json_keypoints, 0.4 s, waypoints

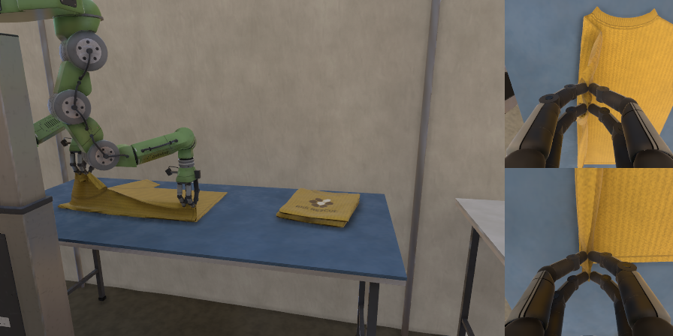R 332 -398 76, 1 0 -100, 100 -6 1, 0, tips 18 -9 147, 18 6 147, -18 8 147, -18 -7 147. L 387 90 175, 1 0 -100, 100 -6 1, 0, tips 19 6 147, 18 -8 147, -18 -9 147, -18 6 147. Base. Camera -923 -918 548, 95 20 -24, 20 -98 -2
{"right": {"points": [330.9, -398.2, 195.9, 321.6, -397.5, 75.9, 341.6, -398.8, 76.0], "thumb": [18.4, -8.6, 147.1], "index": [18.4, 6.2, 147.2], "middle": [-18.4, 7.9, 147.5], "ring": [-18.4, -7.4, 147.5]}, "left": {"points": [385.3, 90.1, 295.0, 396.7, 89.0, 175.1, 376.7, 90.2, 174.9], "thumb": [18.5, 5.9, 147.0], "index": [18.4, -8.0, 147.0], "middle": [-18.4, -8.8, 147.2], "ring": [-18.4, 6.4, 147.4]}, "base": [0.0, 0.0, 0.000]}

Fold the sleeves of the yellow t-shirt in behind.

{"right": {"points": [316.9, -397.5, 195.2, 306.8, -396.7, 75.3, 326.8, -397.9, 75.2], "thumb": [18.4, 20.6, 128.6], "index": [18.4, -34.1, 117.6], "middle": [-18.4, -32.9, 117.7], "ring": [-18.4, 34.1, 116.9]}, "left": {"points": [351.7, 91.9, 297.5, 362.0, 90.8, 177.5, 341.8, 92.2, 177.5], "thumb": [18.5, -23.2, 128.5], "index": [18.4, 32.4, 118.5], "middle": [-18.4, 30.9, 118.8], "ring": [-18.4, -33.2, 117.9]}}
